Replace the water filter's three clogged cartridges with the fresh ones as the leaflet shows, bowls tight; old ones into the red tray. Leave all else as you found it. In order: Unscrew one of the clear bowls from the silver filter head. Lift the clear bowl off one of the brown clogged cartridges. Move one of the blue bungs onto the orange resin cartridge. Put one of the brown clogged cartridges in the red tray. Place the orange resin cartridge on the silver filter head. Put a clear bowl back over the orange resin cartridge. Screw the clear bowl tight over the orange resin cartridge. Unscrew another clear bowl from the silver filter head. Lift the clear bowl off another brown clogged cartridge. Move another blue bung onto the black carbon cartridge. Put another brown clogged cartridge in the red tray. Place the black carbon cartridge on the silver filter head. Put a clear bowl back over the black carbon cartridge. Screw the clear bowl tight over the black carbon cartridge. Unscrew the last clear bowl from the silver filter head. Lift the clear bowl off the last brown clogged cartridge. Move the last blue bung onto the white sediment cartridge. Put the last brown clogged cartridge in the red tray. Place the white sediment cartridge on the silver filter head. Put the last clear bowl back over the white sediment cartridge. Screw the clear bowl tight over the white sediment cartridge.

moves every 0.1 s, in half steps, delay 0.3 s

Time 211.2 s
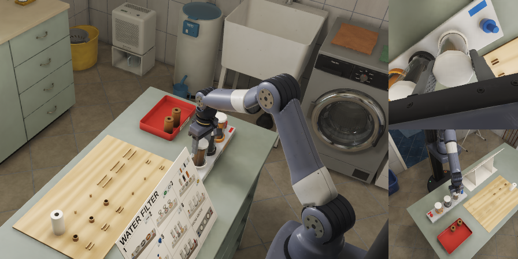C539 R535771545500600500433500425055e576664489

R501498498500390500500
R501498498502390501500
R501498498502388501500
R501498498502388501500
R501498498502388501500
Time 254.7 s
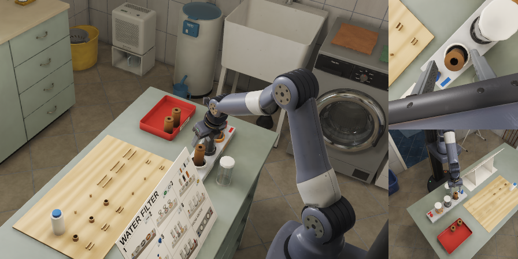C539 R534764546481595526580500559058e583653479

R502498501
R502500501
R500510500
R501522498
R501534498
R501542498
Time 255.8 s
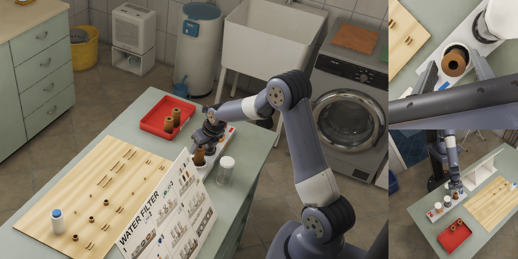C539 R534774546481595526580500559058e580658484

R503498499500500500460
R503498499500500500460
R502498501500500500460
R500498500502500501460
R501500498502500501461
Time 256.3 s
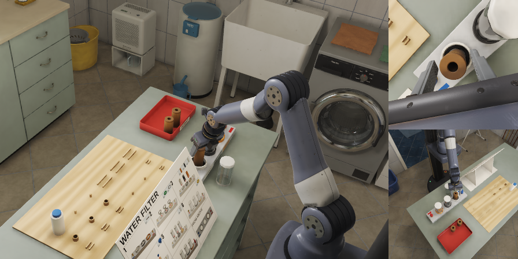C539 R534775546481595526580500559048e580658484

R501500498500500500500
hold
hold
R503484499
R500464500
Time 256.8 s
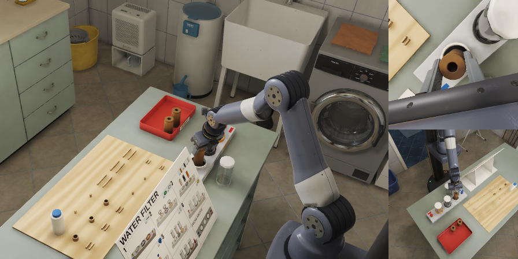C539 R534775546481594526580500559037e580658484

R496438505
R486428511
R460436534500498500500
R435458556500496500500
R420482569500496500500
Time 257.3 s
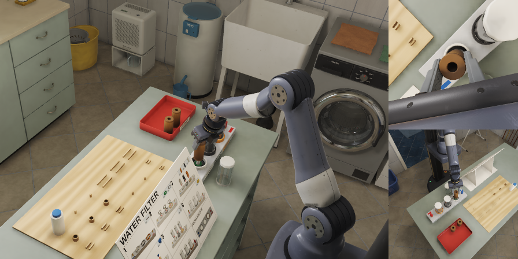C539 R532764547481594526580500559037e582654480

R416494572502496501500
R418500572502496501500
R419498571
R424498564501496503500
R431498559
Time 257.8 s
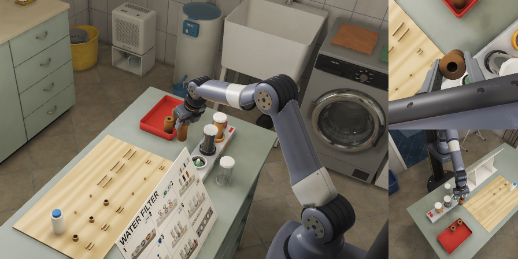C539 R510759567480595525578500562037e572668490

R450496545502498501500
R467496529502498501500
R484494515
hold
hold
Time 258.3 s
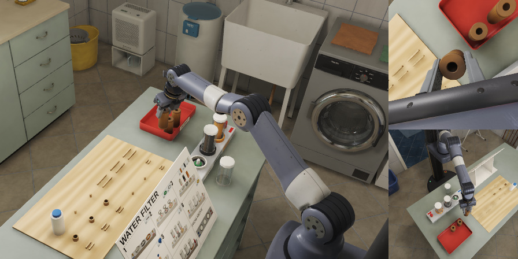C539 R496759579480595525577500564037e562692500

hold
R501498498 B500499500
B500493500
B500480500
B500466499
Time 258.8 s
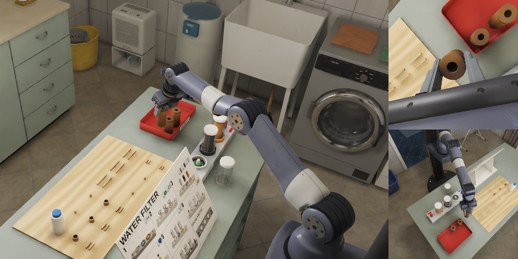C539 R495758579479594525577500564037e561694500

B500455499
B500446499
B499441499
B499440499
B500441500
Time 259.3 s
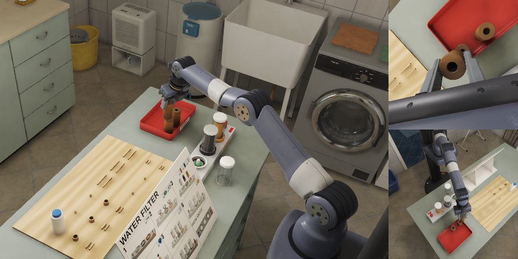C539 R504758597479594525577500564037e570694518

B500447500
B500455499
B500467499
B500481500
hold
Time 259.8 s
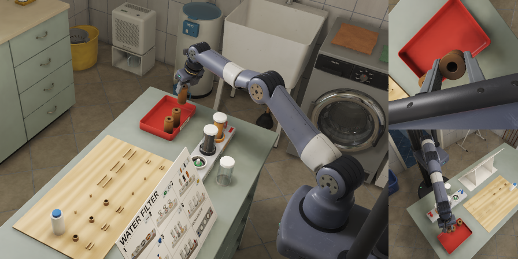C539 R517759625479595525577500564037e583694545

hold
hold
hold
hold
hold
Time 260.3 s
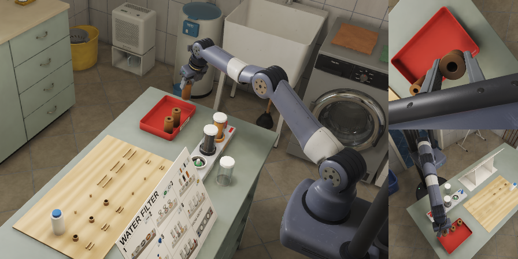C539 R519758628479594525577500564037e585694549

hold
R501508498
R501518498
R499530497
R497536497
R499532497
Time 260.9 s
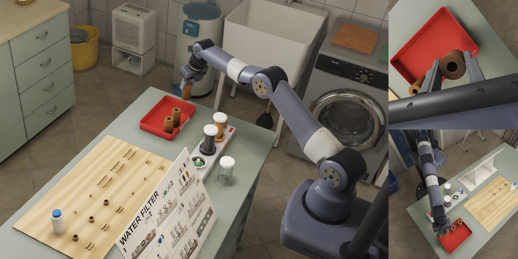C539 R519761629479595525577500564037e585695549

R501522498
R502512496
hold
hold
hold
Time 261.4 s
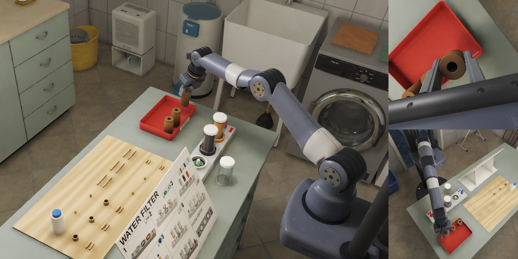C539 R518768628479595525577500564037e584697550

R502508501
R503522503
R504538502
R504548500
R503548499
R502536501
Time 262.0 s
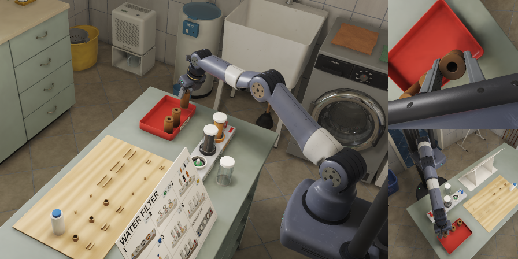C539 R518772629479594525577500564037e584700550

R503528499
R501520498
R501510498
R501502498500498500519
hold
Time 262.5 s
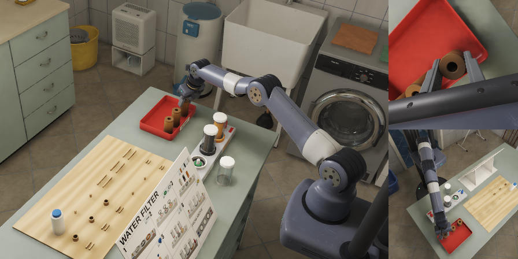C539 R519783629479595525577500564037e583705552

hold
hold
hold
hold
R503482499
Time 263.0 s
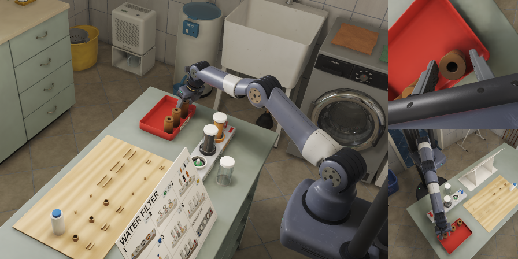C539 R519784629479595525576500565056e583705552

R501464498500500500504
R501442498
R495428491
R480428467502494501500
R461442440501488503500
R448468421499486502500
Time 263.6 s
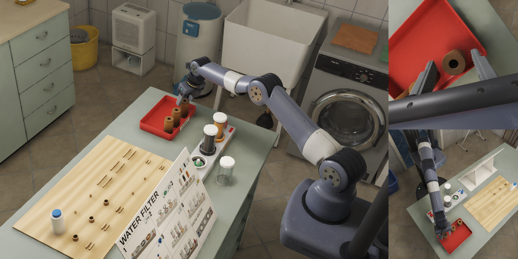C539 R518775629479595525576500565060e584700550

R442488412499484502500
R439500408501484503500
R441500409501484503500
R441502409501482503500
R440502411501482503500
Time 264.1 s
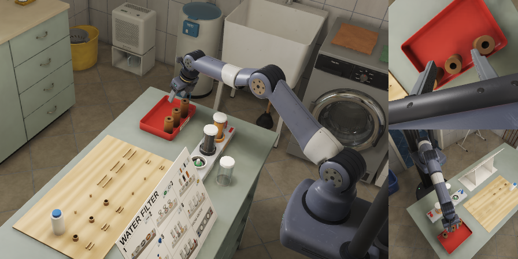C539 R506765611474594523568501573060e579687540

R438502410501484503500
R440500411503484503500
R441500409502482505500
R441502409500482504500
R440502411501484503500
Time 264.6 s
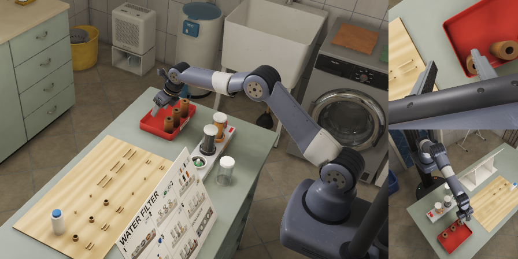C539 R489766587469593520556501583060e572684528

R440502411503484503500
R442500412502484505500
R443500414502484505500
R446500420503486503500
R455502431503488503500
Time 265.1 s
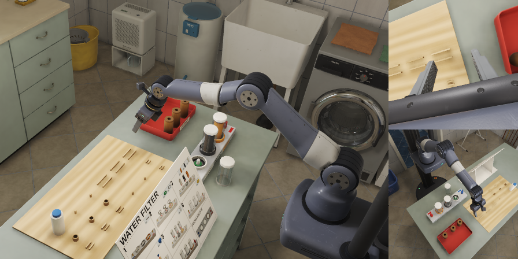C539 R472767562463592516542501591060e565686517

R466500449503490503500
R480500467501492503500
R490498482
hold
hold
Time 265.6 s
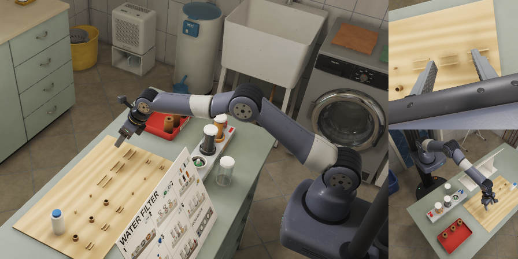C539 R459768544459590514532499595060e560690510

hold
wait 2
R503498503
R505496504
hold
R503498499
